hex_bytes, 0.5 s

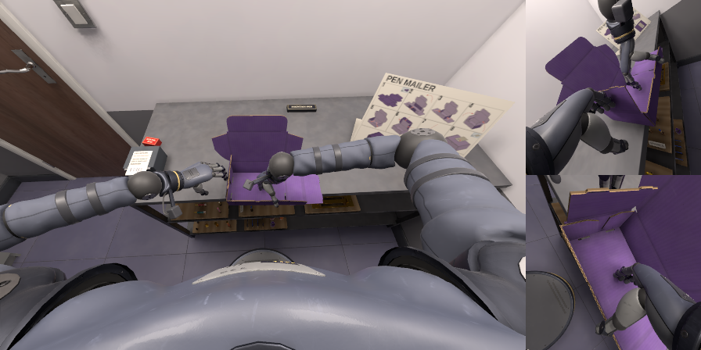R 22 621 266, 16 92 -35, -48 39 79, 96, tips 15 -9 123, 21 103 125, 4 104 125, -12 104 122, -28 102 103. L -170 560 280, 20 97 16, -76 26 -59, 70, tips 15 -4 125, 20 -88 125, 4 -89 125, -12 -90 122, -27 -92 108. Base. Head -3 60. Camera 1460, 0 87 50, 100 0 0

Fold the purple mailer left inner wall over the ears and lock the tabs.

8008008008008008000128008008008008008008008008008008008008008008007C77478967B18EFBEA4FF8048098008067F27FF80181A7FA80080C8007F481E80E800800800800800
